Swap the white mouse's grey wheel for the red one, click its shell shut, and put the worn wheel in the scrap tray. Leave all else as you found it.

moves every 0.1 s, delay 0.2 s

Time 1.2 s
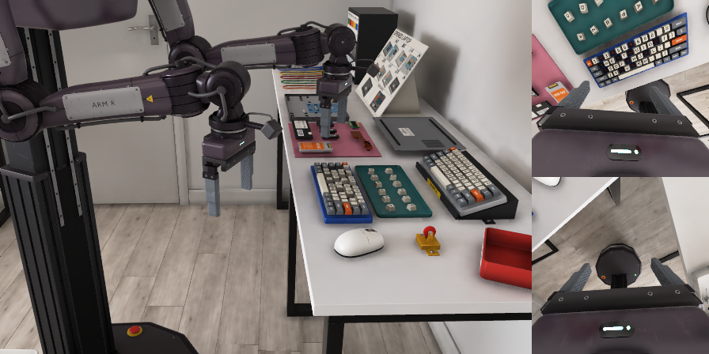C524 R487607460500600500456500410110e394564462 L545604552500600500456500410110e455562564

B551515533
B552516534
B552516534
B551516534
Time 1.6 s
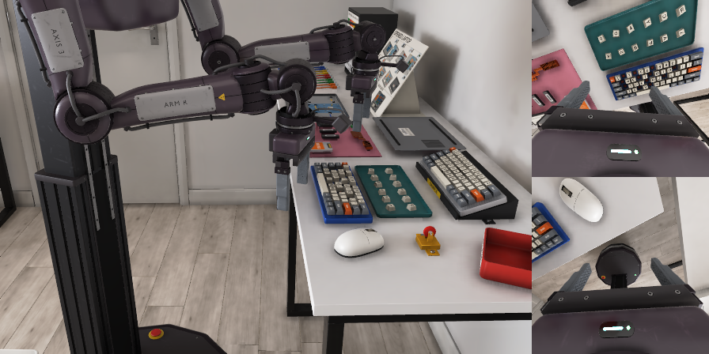C524 R517607466500600500465500406110e423564458 L565604563500600500465500406110e474562567

B550515533
B549514532
B547514530
B544513528
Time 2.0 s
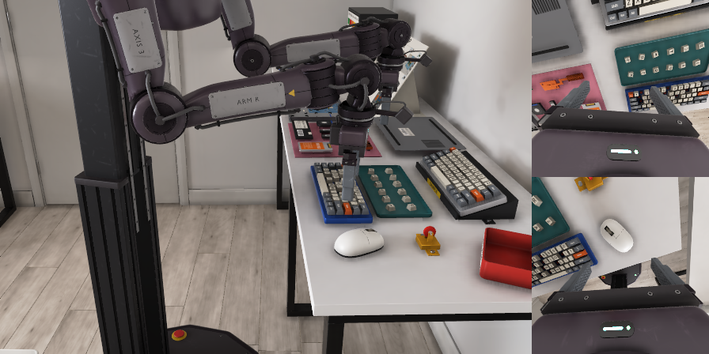C524 R545607476500600500475500403110e453564458 L583604578500600500475500403110e492562571

B541512527
B538511525
B533510521
B528508518
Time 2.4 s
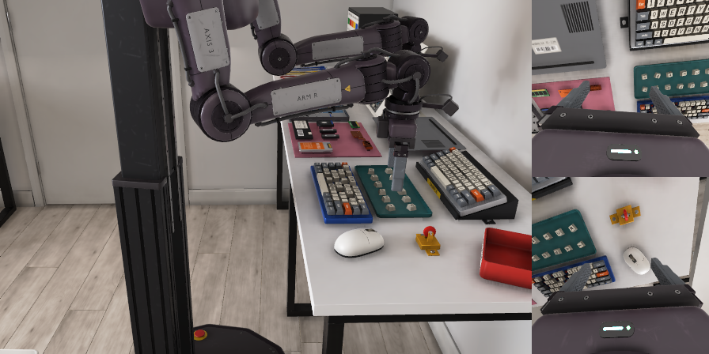C524 R568607486500600500484500401110e479564461 L598604591500600500484500401110e507562577

B524507516
B519505513
B513504509
B508502505
